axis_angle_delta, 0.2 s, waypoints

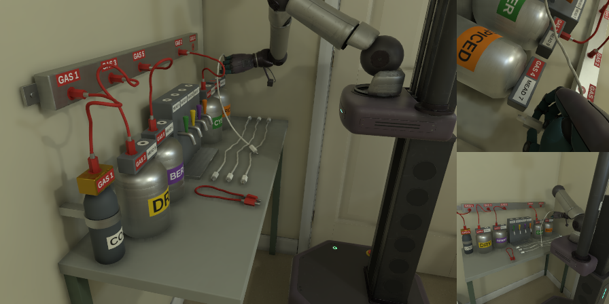R 620 -315 226, 88 -41 -26, 42 91 0, 3, tips 17 33 106, 18 58 107, 6 44 64, -10 42 57, -22 41 52. Base. Camera 250 1084 508, 22 -88 -41, -97 -24 0

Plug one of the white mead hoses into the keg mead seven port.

position: 0.4 0.8 3.0; rotation: 0.23 0.74 0.63 2.0; gripper: 0.0; thumb: 0.2 1.0 -0.5; index: 0.2 -1.1 -0.6; middle: 0.0 0.1 -0.2; ring: 0.0 0.0 -0.1; little: 0.0 0.0 0.0
base: 0.0 0.0 0.0
